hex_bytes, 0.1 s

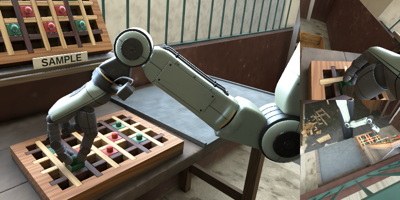R -153 324 482, -1 100 -1, -100 -1 -4, 6, tips 19 43 149, 31 67 149, 9 70 150, -14 51 69. Base. Camera 393, 1 37 93, 100 -3 0

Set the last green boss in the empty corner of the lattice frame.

7FF800828800800800FFF800800800800800800800800800800800800800800800
